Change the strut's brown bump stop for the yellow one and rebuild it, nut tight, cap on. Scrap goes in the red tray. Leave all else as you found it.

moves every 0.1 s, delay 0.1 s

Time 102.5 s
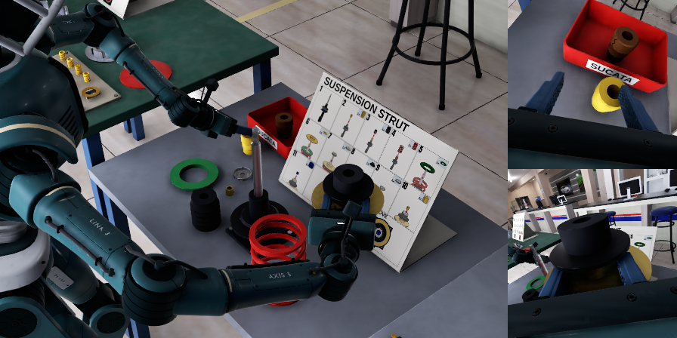C538 R539734526519500598598500481054e461712449 L485803675560561551568495427074e399725678

L494489502e499487505
L497482500e500485505
L499485500
hold
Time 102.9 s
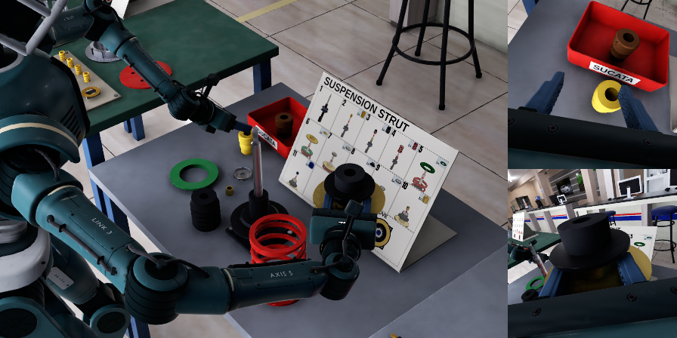C538 R540734527519500598598500481054e461712449 L483799676557564552568499426074e398721680

hold
hold
L508501495
L517505490
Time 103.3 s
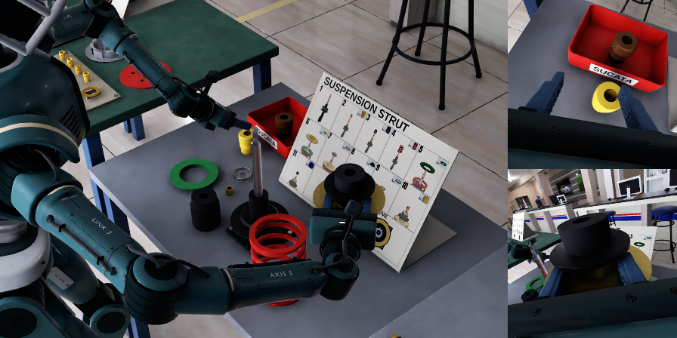C538 R540734527519500598598500481054e461712449 L483798676556564552568500426074e398721680

L517511489
L513516491
L507520495
L501520499
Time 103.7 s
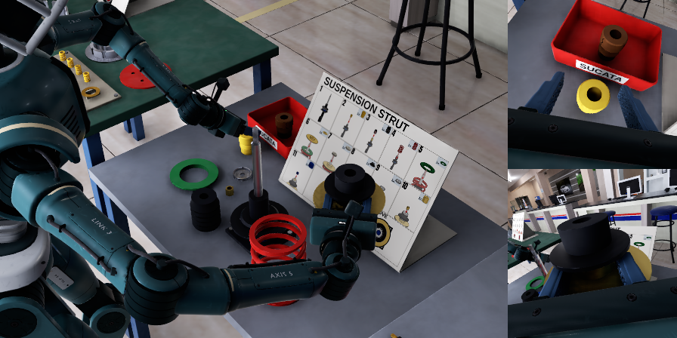C538 R540734527519500598598500481054e461712449 L490802672556564552568500426074e405724675

L499513500
hold
hold
hold
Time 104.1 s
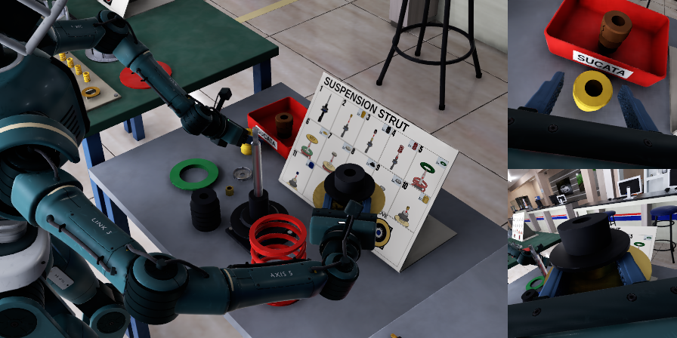C538 R540734527519500598598500481054e461712449 L490808671556564552568500426074e406728673

L499500500500500500463
hold
hold
L500499500
hold
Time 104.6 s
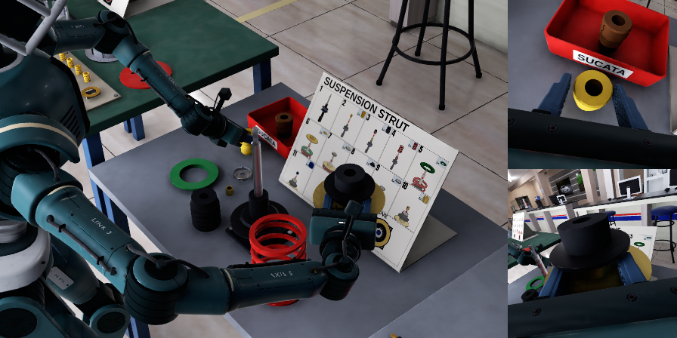C538 R540734527519500598598500481054e461712449 L490808671556564552568500426052e406728673

hold
L500493500500501500500
L500480499500502500500
L501467494500504500500
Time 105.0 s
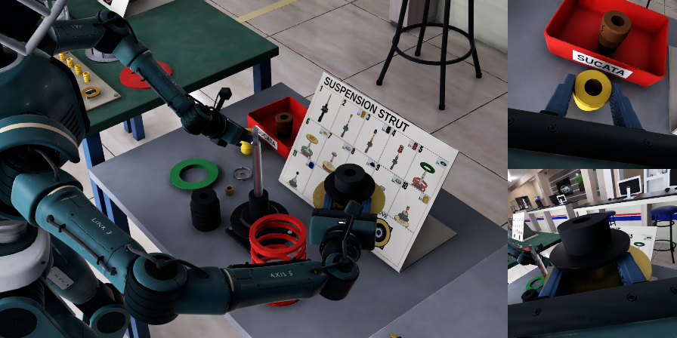C538 R540734527519500598598500481054e461712449 L490807671557564552567500426046e406727673

L502458484500507500500
L504455475499510500500
L505454470500511500500e498478507
L505457467500510500500e501479505
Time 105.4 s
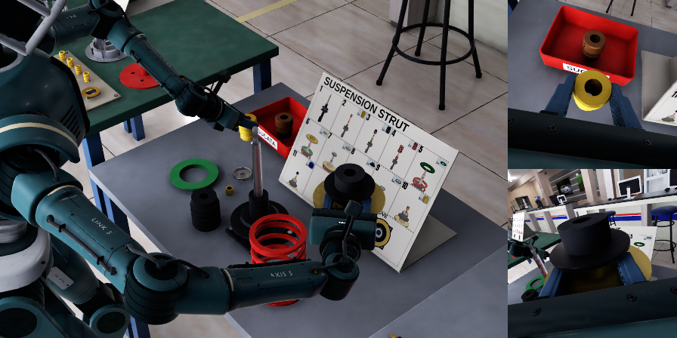C538 R540734527519500598598500481054e461712449 L491790665561565545559500420046e403719678

L504458465500510500500e503481503
L505459464500510499500
L505459463500510499500
L505459461500511500500
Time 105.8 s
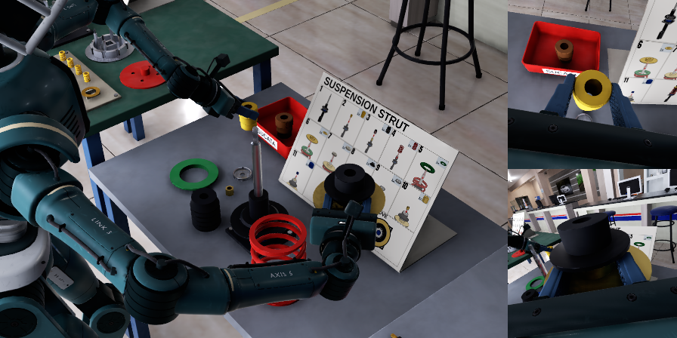C538 R540734527519500598598500481054e461712449 L493772650568564536546500411046e404711679

L505460461500511500500
L505461461499510500500
L505462461499510500500
L505462460500511500500
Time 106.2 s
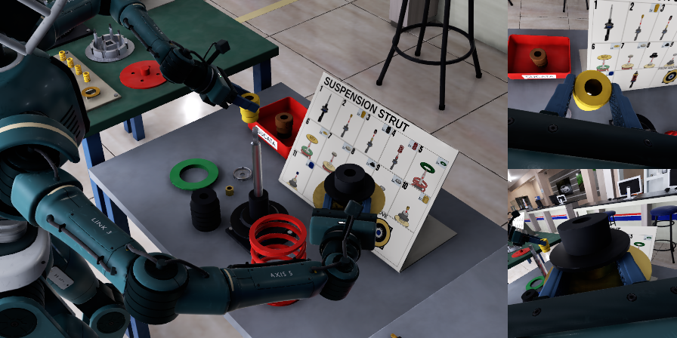C538 R540734527519500598598500481054e461712449 L495754633573564524532500405046e409704678

Re500501500 L504464459500510500500e519480489
L505464458500510500500e520478487
L505465457500511500500
L505467456500511500500
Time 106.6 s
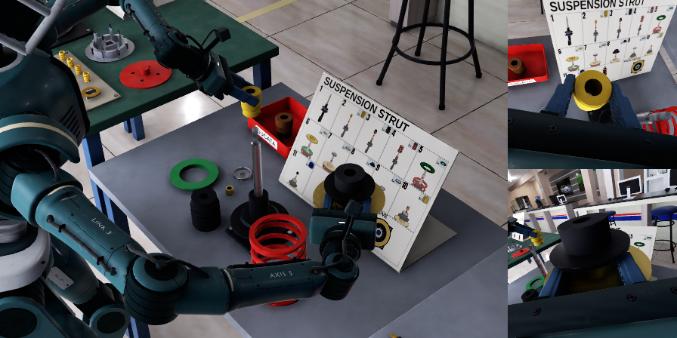C538 R540734527519500598598500481054e461712449 L496738615575564513517500401046e417696673

L505470454500510499500
L504480457500509500500
L504492463499507500500
L503498474499505499500
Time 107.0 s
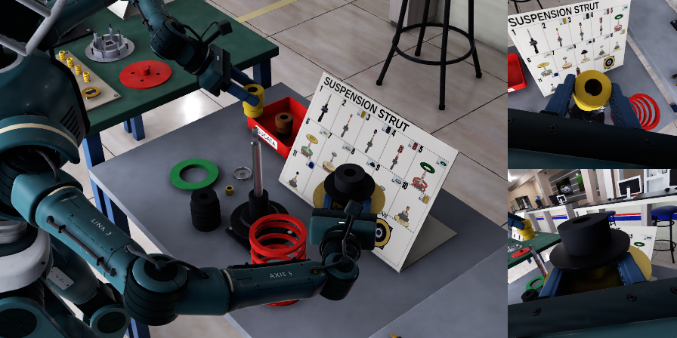C538 R540734527519500598598500481054e461712449 L498727595576565502502501400046e426689664

L500500489
L499500498500501500500
hold
hold
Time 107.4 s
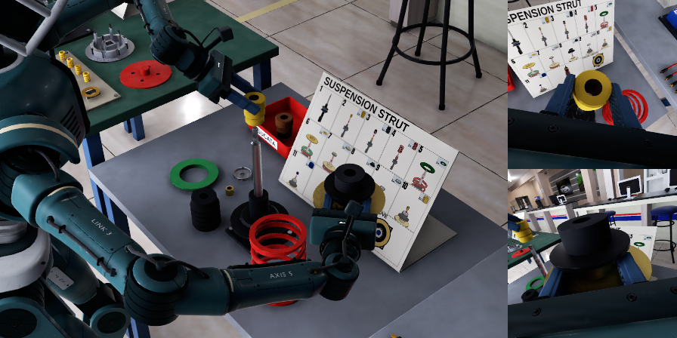C538 R540734527519500598598500481054e461712449 L498726588577564498497500400046e429689661

L499511500
L499523500
L499532500
L499536500
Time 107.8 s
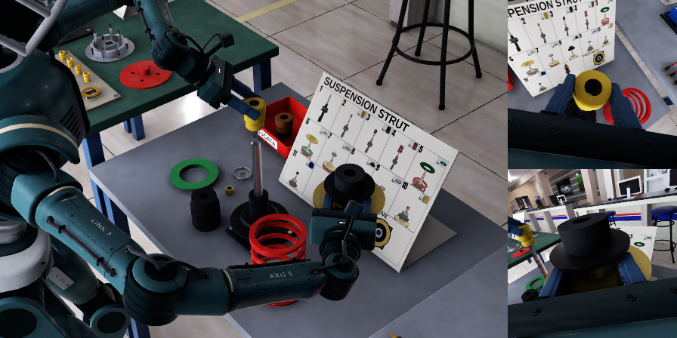C538 R540734527519500598598500481054e461712449 L498731588576564498497500400046e430692661

L499538500
L499538500
L499538500
L499539500
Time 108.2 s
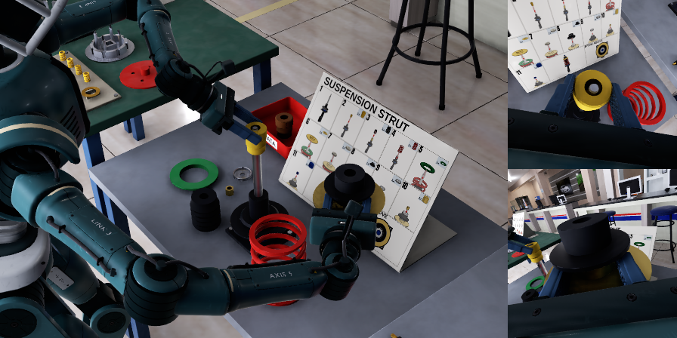C538 R540734527519500598598500481054e461712449 L498747588576564498497500400046e430701660

L499538500
L499538500
L499536500
L499533500
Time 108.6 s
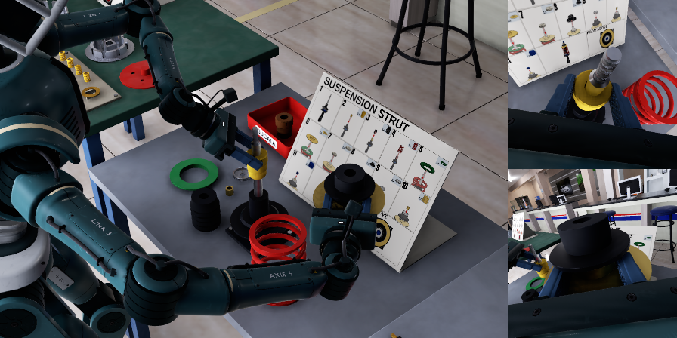C538 R540734527519500598598500481054e461712449 L498764588576564498497500400046e430711659

L499526500
L499517500
L499508500
hold
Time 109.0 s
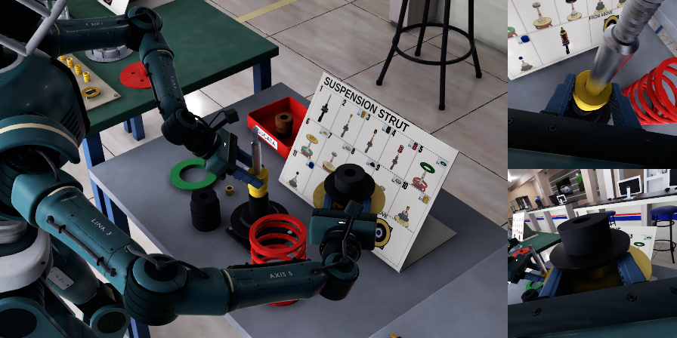C538 R540734527519500598598500481054e461712449 L498776588576564498497500400046e430718657

hold
hold
L500501501500500500540
L500501501500500500540
L499501501500500500540
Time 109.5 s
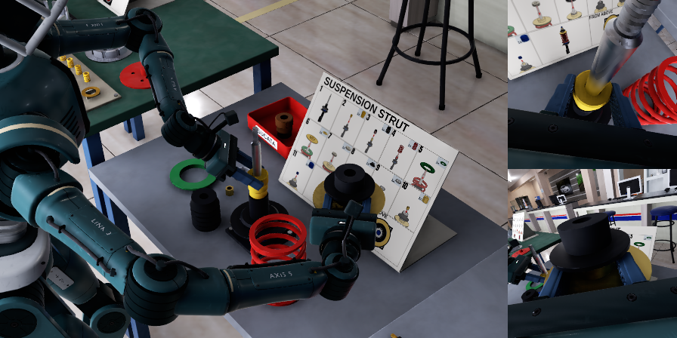C538 R540734527519500598598500481054e461712449 L498776588577564498497500400047e430719657

L499499500500500500534
hold
hold
hold
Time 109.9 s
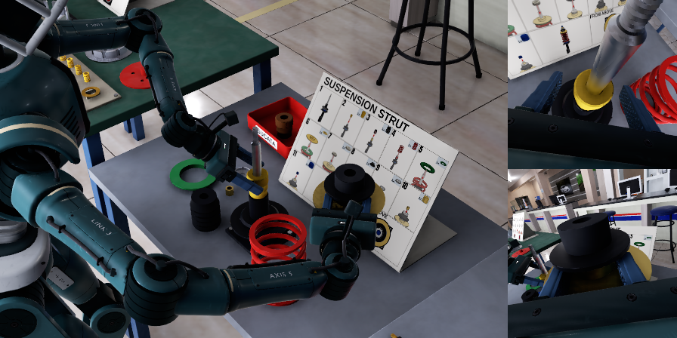C538 R540734527519500598598500481054e461712449 L498777589577564498497500400083e430719657

hold
L494497500
L483492500
L472488500
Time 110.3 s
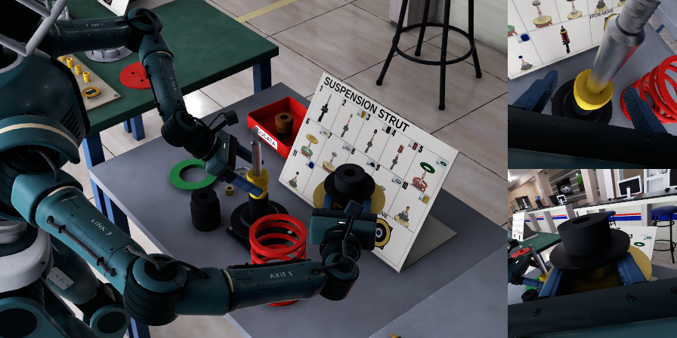C538 R540734527519500598598500481054e461712449 L497776588577564498497500400090e430719657

L463484501e491493512
L457489503500500498500e487498514
L455499507499500496500e482507515
L456512511499500495500
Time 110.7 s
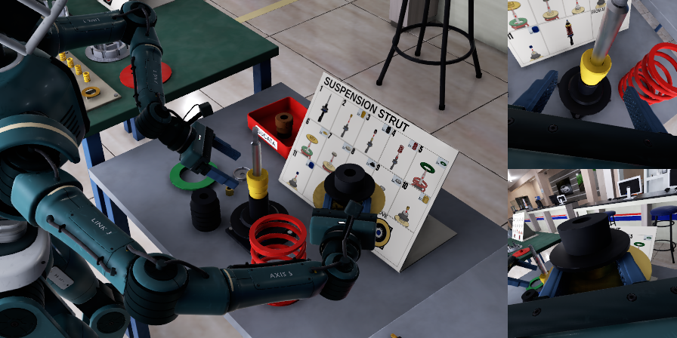C538 R540734527519500598598500481054e461712449 L483771589577563498497500400090e426717662

L460522514500500495500
L465529515500500495500
L469533515500500495500
L475533513500500496500
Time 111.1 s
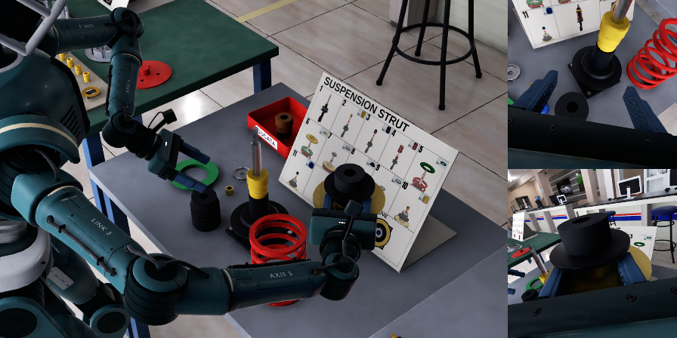C538 R540734527519500598598500481054e461712449 L466780596582558497497500400090e415725669

L483528510500500496500
L491519507
L496508503
L499502501
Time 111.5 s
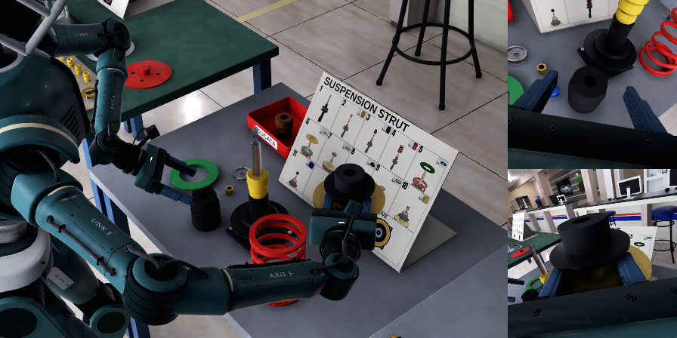C538 R540734527519500598598500481054e461712449 L458792600585553497497500400090e407732671

hold
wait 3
L501499500
hold
L500500500
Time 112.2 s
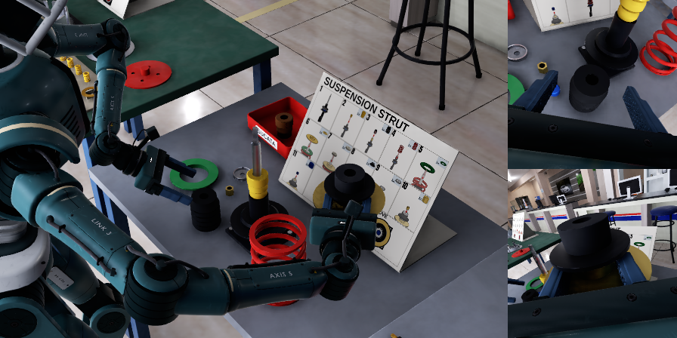C538 R540734527519500598598500481054e461712449 L458792600585553497497500400090e407732671

hold
hold
L504510500
L509521499
L514527499e509509489
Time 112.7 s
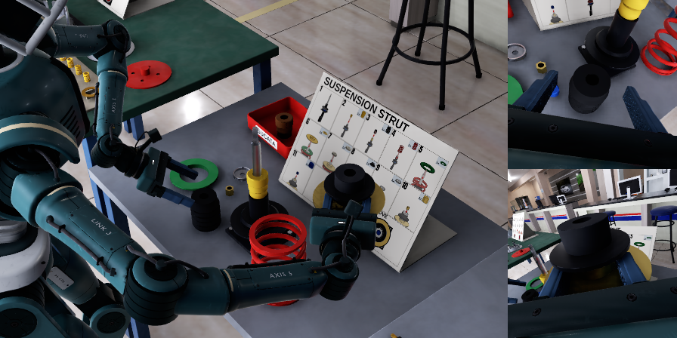C538 R540734527519500598598500481054e461712449 L460795600585553497497500400090e407732670

L516528499
L516525500
L513520500
L507511500
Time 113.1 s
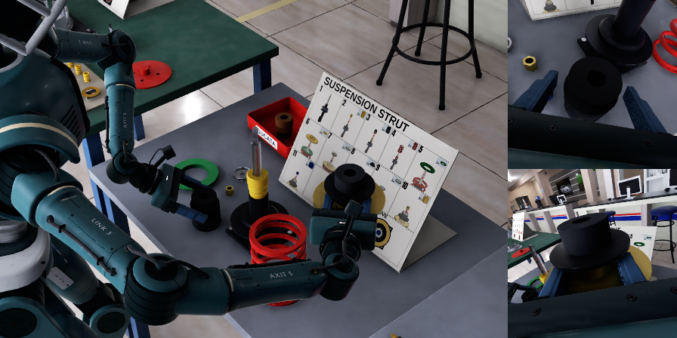C538 R540734527519500598598500481054e461712449 L467806600585553497497500400090e410737665

L502503500
hold
hold
hold
L500500500500500499466
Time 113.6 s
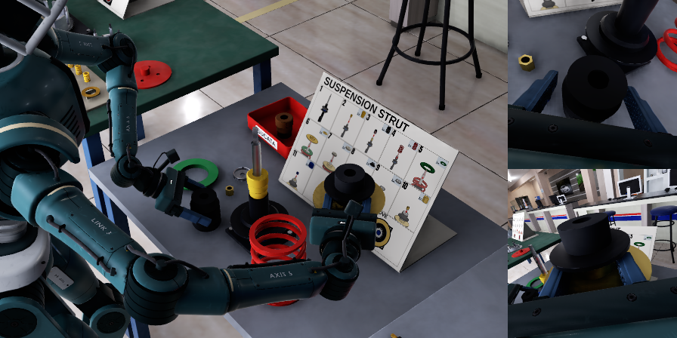C538 R540734527519500598598500481054e461712449 L468808600585553497497500400090e411738664

hold
hold
hold
hold
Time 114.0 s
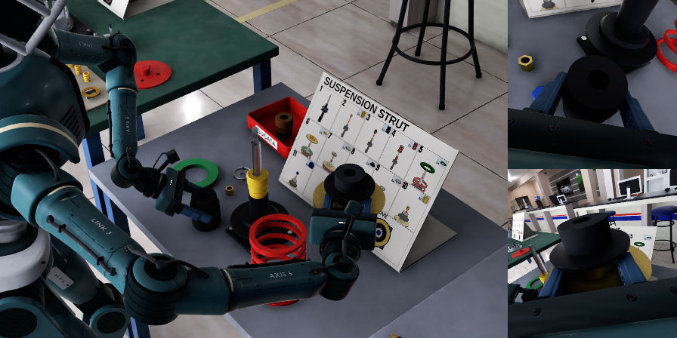C538 R540734527519500598598500481054e461712449 L468808600585553497497500400067e411738664

hold
L499498500
L500487501
L502474502
L505462505e502476513
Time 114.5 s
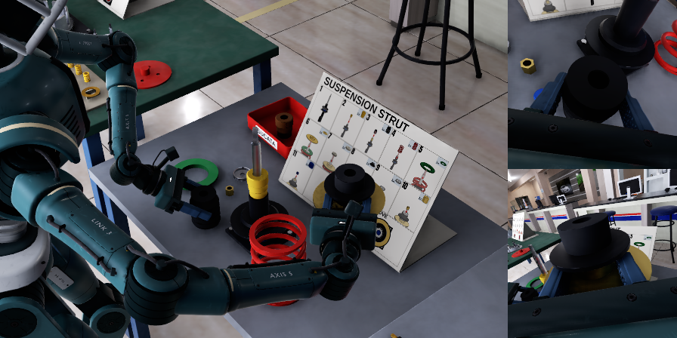C538 R540734527519500598598500481054e461712449 L468805600585553497497500400067e411737665

L508455509
L510452511
L512451512
L514451511500500500500
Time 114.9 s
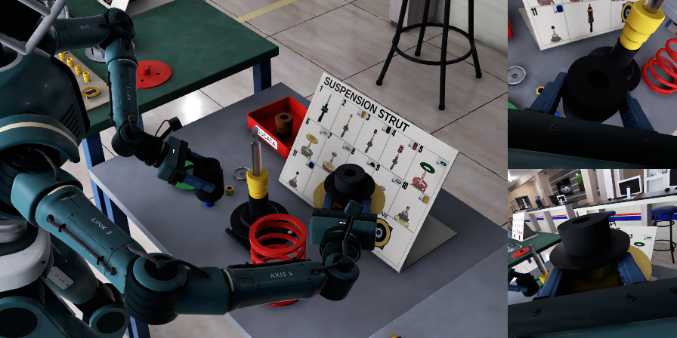C538 R540734527519500598598500481054e461712449 L472786604585553497497500400067e411726671

L515451510e499465511
L515451509e500464508
L515451507
L516451505
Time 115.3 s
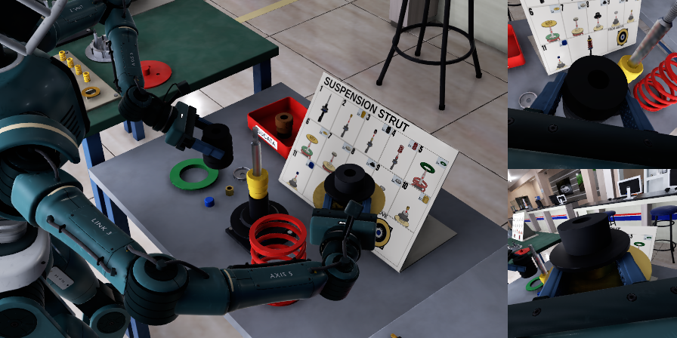C538 R540734527519500598598500481054e461712449 L478764608585553497497500400067e410711676

L517451502
L518452498501500500500
L518453493
L519455487
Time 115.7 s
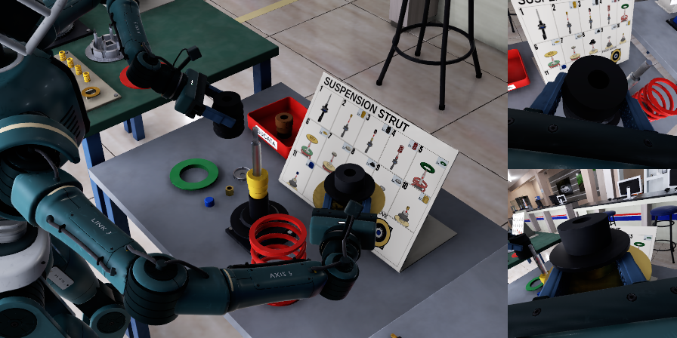C538 R540734527519500598598500481054e461712449 L486743608585553497497500400067e410697677

L520459480
L521467471e528475476
L521477465
L519489468
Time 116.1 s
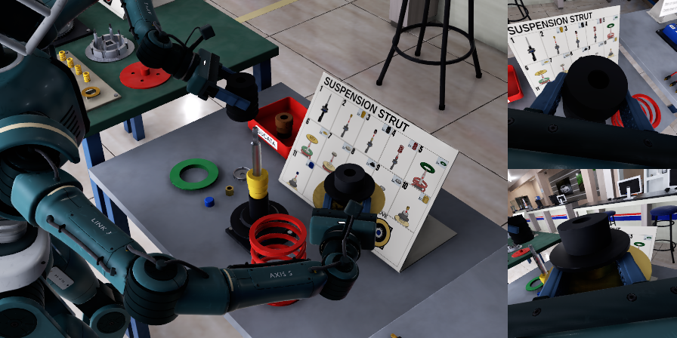C538 R540734527519500598598500481054e461712449 L494727597585553497497500400067e419686670

L515499476
L509501487
hold
L499500500
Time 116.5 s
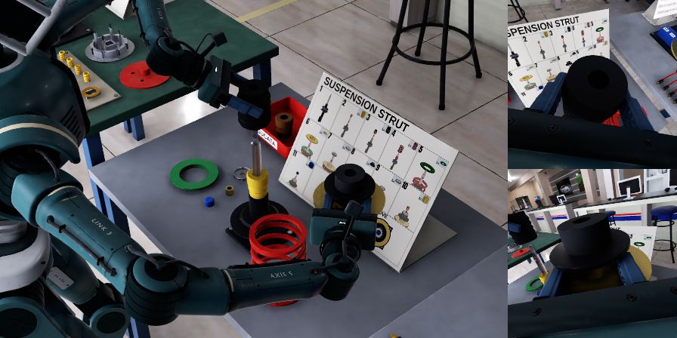C538 R540734527519500598598500481054e461712449 L500726588585553497497500400067e429684660

hold
hold
hold
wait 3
L499512500
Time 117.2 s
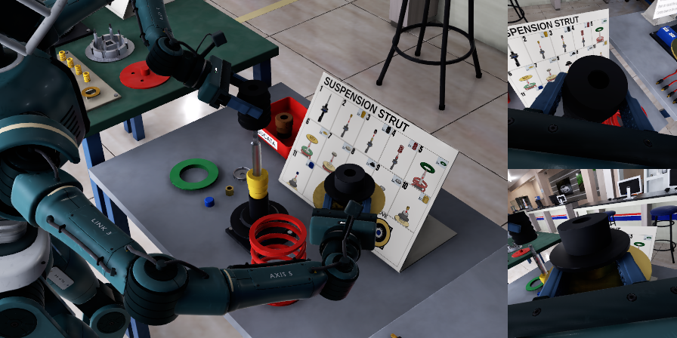C538 R540734527519500598598500481054e461712449 L500726588585553497497500400067e429684660

L499526500
L499536500
L499540500
L499542500
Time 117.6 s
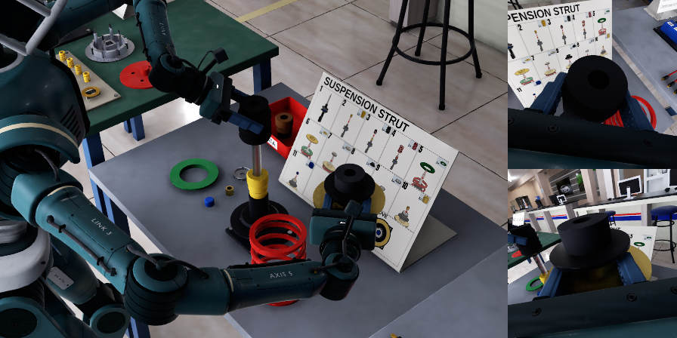C538 R540734527519500598598500481054e461712449 L500738588585553497497500400067e430690660

L499542500
L498542500
L498542500
L499542500
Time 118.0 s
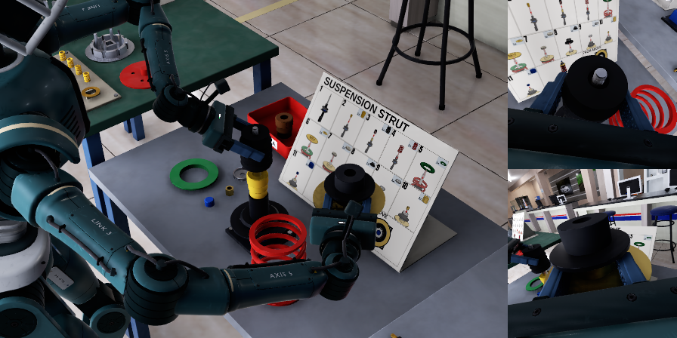C538 R540734527519500598598500481054e461712449 L500757588585553497497501400067e432702658

L499541500
L499541500
L499538500e500522493
L499530500e500516494
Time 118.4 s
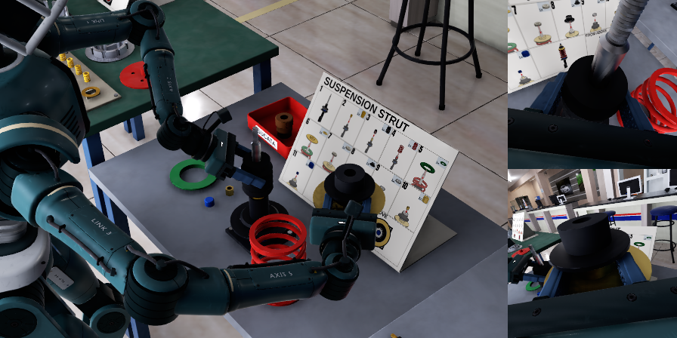C538 R540734527519500598598500481054e461712449 L500775588585553497497500400067e432714656

L499520500e500511496
L499510500
hold
hold
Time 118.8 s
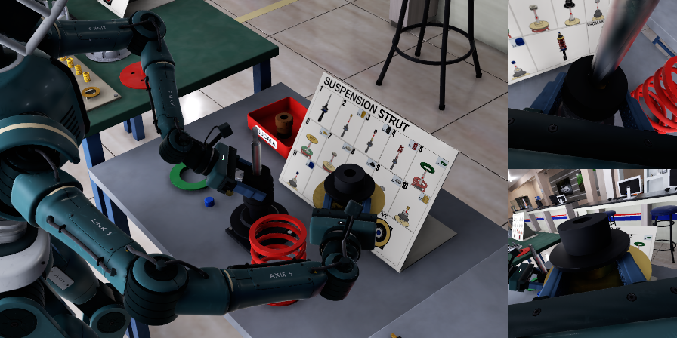C538 R540734527519500598598500481054e461712449 L500782588585553497497500400067e432719654

hold
L499501501500500500515
hold
hold
hold
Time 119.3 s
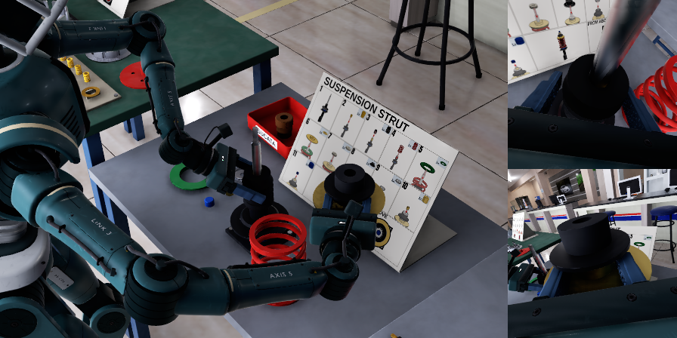C538 R540734527519500598598500481054e461712449 L500783588585553497497500400082e432719654

L492497500
L480493500
L468489500
L459487500
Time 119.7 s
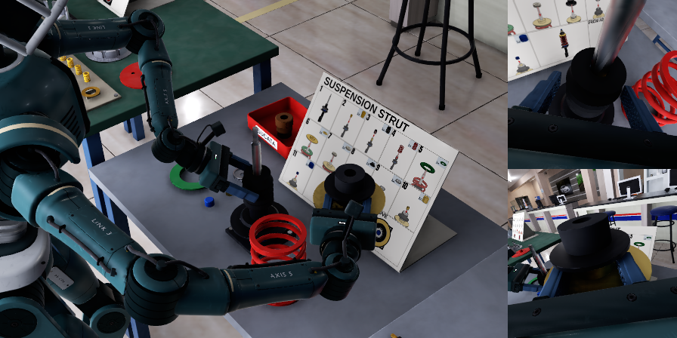C538 R540734527519500598598500481054e461712449 L494781588585553497497500400082e431719655

L460486497500500502500
L470485491500500505500
L487484480500500508500
L505485468500500510500e524486475
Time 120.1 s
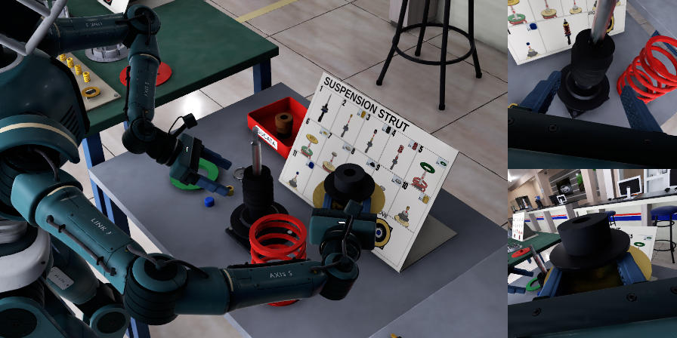C538 R540734527519500598598500481054e461712449 L479775586582557497496500400082e428718659

L518485461500500512500
L526487459501500513500
L530490459500500513500
L532492459500500513500
